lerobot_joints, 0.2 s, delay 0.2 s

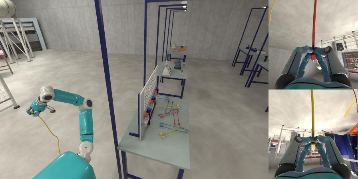R joints 122 70 -47 97 109 -99 -5, 374 -185 685, 61 33 -72, 11 87 49, 13, tips 0 -9 121, 9 0 121, 0 17 123, -17 0 123. L joints 121 71 -47 98 109 -100 -6, 376 197 680, 60 -32 -73, -12 87 -48, 12, tips 0 9 121, 9 0 121, 0 -17 123, -17 0 123. Torso joints 481. Base. Camera -563 57 1230, 46 -75 -48, -86 -52 -2
{"right_j1.pos": 122.4, "right_j2.pos": 69.7, "right_j3.pos": -47.2, "right_j4.pos": 97.2, "right_j5.pos": 108.6, "right_j6.pos": -99.4, "right_j7.pos": -5.0, "right_grip.pos": 10, "right_thumb_x.pos": 0.0, "right_thumb_y.pos": -9.5, "right_thumb_z.pos": 121.1, "right_index_x.pos": 9.2, "right_index_y.pos": 0.0, "right_index_z.pos": 121.0, "right_middle_x.pos": 0.0, "right_middle_y.pos": 16.7, "right_middle_z.pos": 122.6, "right_ring_x.pos": -16.9, "right_ring_y.pos": 0.0, "right_ring_z.pos": 122.6, "left_j1.pos": 121.1, "left_j2.pos": 71.1, "left_j3.pos": -46.6, "left_j4.pos": 97.6, "left_j5.pos": 108.9, "left_j6.pos": -100.0, "left_j7.pos": -5.6, "left_grip.pos": 10, "left_thumb_x.pos": 0.0, "left_thumb_y.pos": 9.0, "left_thumb_z.pos": 120.9, "left_index_x.pos": 8.8, "left_index_y.pos": 0.0, "left_index_z.pos": 121.1, "left_middle_x.pos": 0.0, "left_middle_y.pos": -16.6, "left_middle_z.pos": 122.6, "left_ring_x.pos": -17.1, "left_ring_y.pos": 0.0, "left_ring_z.pos": 122.5, "t1.pos": 481.4, "forward.pos": 0.0, "left.pos": 0.0, "turn_left.pos": 0.0}

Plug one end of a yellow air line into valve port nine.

{"right_j1.pos": 122.3, "right_j2.pos": 69.8, "right_j3.pos": -47.2, "right_j4.pos": 97.2, "right_j5.pos": 108.7, "right_j6.pos": -99.4, "right_j7.pos": -5.1, "right_grip.pos": 0, "right_thumb_x.pos": 0.0, "right_thumb_y.pos": 9.5, "right_thumb_z.pos": 108.1, "right_index_x.pos": -17.7, "right_index_y.pos": 0.0, "right_index_z.pos": 99.9, "right_middle_x.pos": 0.0, "right_middle_y.pos": -14.3, "right_middle_z.pos": 100.6, "right_ring_x.pos": 14.1, "right_ring_y.pos": 0.0, "right_ring_z.pos": 100.5, "left_j1.pos": 121.2, "left_j2.pos": 71.1, "left_j3.pos": -46.6, "left_j4.pos": 97.6, "left_j5.pos": 108.9, "left_j6.pos": -100.0, "left_j7.pos": -5.6, "left_grip.pos": 0, "left_thumb_x.pos": 0.0, "left_thumb_y.pos": -8.9, "left_thumb_z.pos": 108.8, "left_index_x.pos": -18.2, "left_index_y.pos": 0.0, "left_index_z.pos": 100.0, "left_middle_x.pos": 0.0, "left_middle_y.pos": 14.4, "left_middle_z.pos": 100.6, "left_ring_x.pos": 14.0, "left_ring_y.pos": 0.0, "left_ring_z.pos": 100.5, "t1.pos": 481.4, "forward.pos": -29.1, "left.pos": -2.5, "turn_left.pos": 2.4}
